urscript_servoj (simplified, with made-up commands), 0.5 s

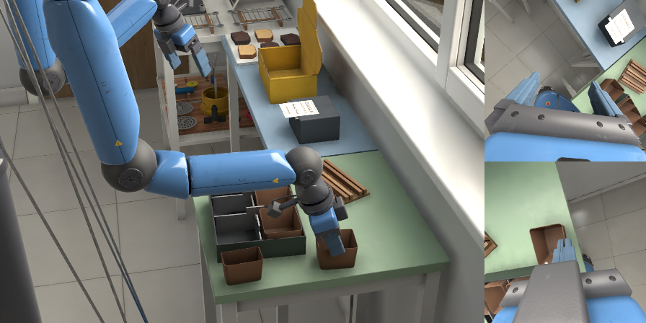R joints 13 2 85 1 -67 8, 507 -313 842, 33 -6 -94, -36 -93 -7, 2. L joints 12 -7 125 0 -97 -166, 438 291 1006, 34 7 -94, 42 -90 8, 94. Torso joints 803. Base. Camera -137 -1320 1816, 34 77 -54, 91 -42 -3
right: servoj([0.2347, 0.0323, 1.4861, 0.0216, -1.1780, 0.1408])
right: rq_move(249)
left: servoj([0.2068, -0.1302, 2.1768, -0.0016, -1.6926, -2.8946])
left: rq_move(0)
set_torso([0.803])
set_base([0.000, 0.000, 0.0000])

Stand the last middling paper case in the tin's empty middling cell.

right: servoj([0.2217, 0.0032, 1.6480, 0.0191, -1.3108, 0.1480])
right: rq_move(255)
left: servoj([0.2082, -0.1312, 2.1779, -0.0006, -1.6923, -2.8956])
set_base([0.000, 0.000, -0.0001])
